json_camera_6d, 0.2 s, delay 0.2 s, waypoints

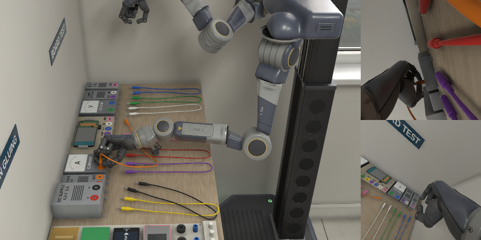R -166 -347 1724, -1 83 55, -100 1 -3, 6, tips 17 32 106, 18 62 108, 6 43 74, -10 40 66, -21 39 60. L -258 147 1513, -54 74 -40, 83 40 -38, 0, tips 12 -38 105, 19 -57 109, 6 -45 62, -10 -43 56, -22 -42 51. Base. Camera 999, 1 -84 -55
{"right": {"position": [-0.166, -0.347, 1.724], "rotation": [0.029, 0.551, -0.834, -1.000, 0.011, -0.027], "gripper": 0.006, "thumb": [0.017, 0.032, 0.106], "index": [0.018, 0.062, 0.108], "middle": [0.006, 0.043, 0.074], "ring": [-0.010, 0.040, 0.066], "little": [-0.021, 0.039, 0.060]}, "left": {"position": [-0.258, 0.147, 1.513], "rotation": [0.118, 0.540, 0.833, 0.834, 0.402, -0.378], "gripper": 0.000, "thumb": [0.012, -0.038, 0.105], "index": [0.019, -0.057, 0.109], "middle": [0.006, -0.045, 0.062], "ring": [-0.010, -0.043, 0.056], "little": [-0.022, -0.042, 0.051]}, "base": [0.000, 0.000, 0.000]}

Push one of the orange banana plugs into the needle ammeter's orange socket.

{"right": {"position": [-0.167, -0.347, 1.725], "rotation": [0.029, 0.550, -0.834, -1.000, 0.010, -0.027], "gripper": 0.007, "thumb": [0.017, 0.031, 0.106], "index": [0.017, 0.062, 0.108], "middle": [0.006, 0.043, 0.075], "ring": [-0.010, 0.041, 0.066], "little": [-0.020, 0.039, 0.060]}, "left": {"position": [-0.258, 0.148, 1.513], "rotation": [0.113, 0.547, 0.830, 0.833, 0.403, -0.379], "gripper": 0.008, "thumb": [0.012, -0.031, 0.106], "index": [0.018, -0.064, 0.109], "middle": [0.006, -0.045, 0.063], "ring": [-0.010, -0.043, 0.056], "little": [-0.021, -0.041, 0.051]}, "base": [0.000, 0.000, 0.000]}
